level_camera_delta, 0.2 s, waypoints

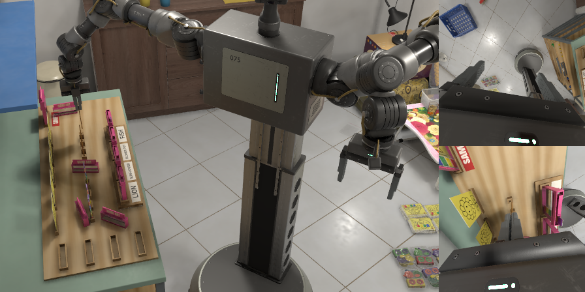R -544 1266 1824, 0 100 1, 96 0 27, 2. L 363 867 948, 0 100 0, -87 0 49, 110. Base. Camera 1439, 1 62 78, 100 -2 0

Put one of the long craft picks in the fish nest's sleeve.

R526467510500500500502 L501500500500500500500 B500500500
